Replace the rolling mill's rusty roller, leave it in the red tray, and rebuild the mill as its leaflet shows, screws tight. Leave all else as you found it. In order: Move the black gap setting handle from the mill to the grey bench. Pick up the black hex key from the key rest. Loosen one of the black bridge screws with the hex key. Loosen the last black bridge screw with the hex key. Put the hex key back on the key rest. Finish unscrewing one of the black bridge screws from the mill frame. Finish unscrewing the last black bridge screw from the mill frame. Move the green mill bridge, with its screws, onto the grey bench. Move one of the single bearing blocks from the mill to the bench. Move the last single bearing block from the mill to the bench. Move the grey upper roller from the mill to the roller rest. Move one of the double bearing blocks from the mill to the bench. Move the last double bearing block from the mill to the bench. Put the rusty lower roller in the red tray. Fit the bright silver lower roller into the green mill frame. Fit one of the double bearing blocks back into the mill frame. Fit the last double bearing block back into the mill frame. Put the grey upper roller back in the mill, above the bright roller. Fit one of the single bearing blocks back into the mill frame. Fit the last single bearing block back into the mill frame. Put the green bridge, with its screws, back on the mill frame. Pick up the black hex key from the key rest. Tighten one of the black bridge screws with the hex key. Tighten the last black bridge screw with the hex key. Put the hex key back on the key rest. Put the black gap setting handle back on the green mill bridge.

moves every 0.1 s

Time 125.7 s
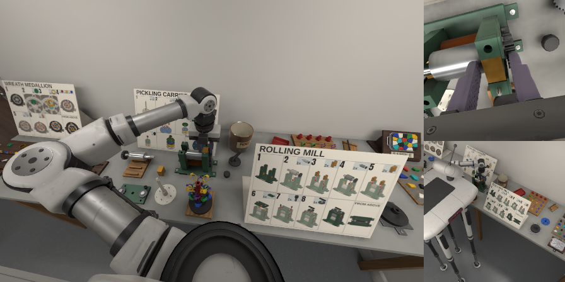C546 R494615344500600500599500488034e424559286 E509546

hold
R500500500
R500500500501500500466
hold
hold
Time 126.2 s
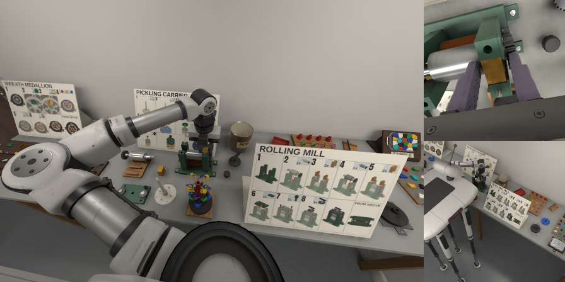C546 R493615344500600501599500488033e424559286 E509546

hold
hold
hold
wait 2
R500489500
R500477500
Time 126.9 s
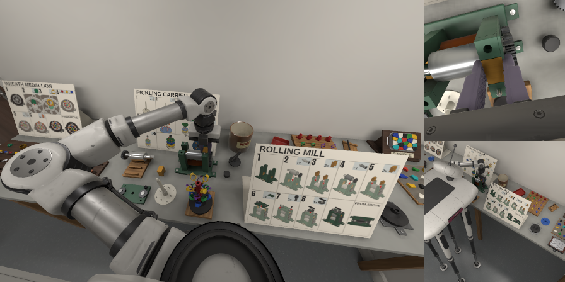C546 R493614344500600501599500488020e424558285 E509546

R500465500
R503461499
R517468500
R533480501
R546490501
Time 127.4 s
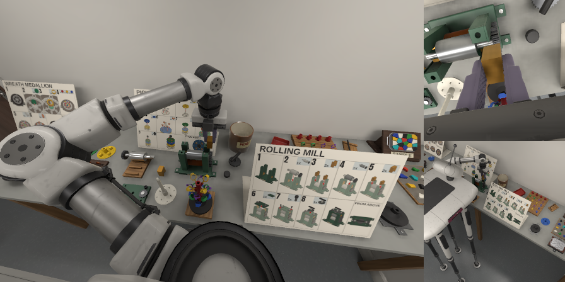C546 R500598344500600501599500488020e429549289 E509546

R550496501
R550505501
R548515501
R544525501e526507532
R539532501
